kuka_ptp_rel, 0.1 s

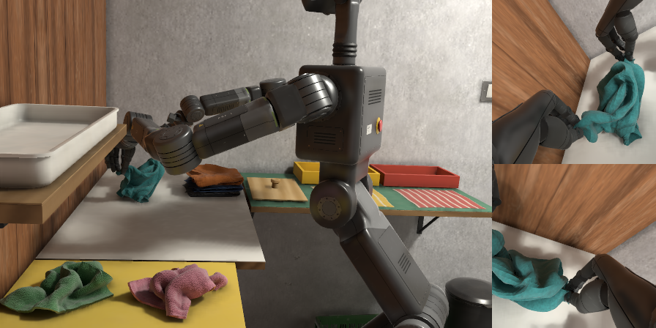R joints 87 17 -99 69 52 -54 64, 656 -58 918, 9 1 -100, 99 7 9, 0, tips 17 37 125, 22 51 126, 8 50 126, -13 47 122, -27 49 109. L joints 62 33 -61 78 53 -44 13, 651 140 918, 23 -12 -97, -86 45 -26, 0, tips 15 -37 125, 21 -51 126, 3 -48 125, -13 -47 122, -28 -49 110. Torso joints 315. Base. Camera -407 1384 1283, 44 -88 -20, -89 -46 5

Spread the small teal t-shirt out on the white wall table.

L: GRIP(0.3)
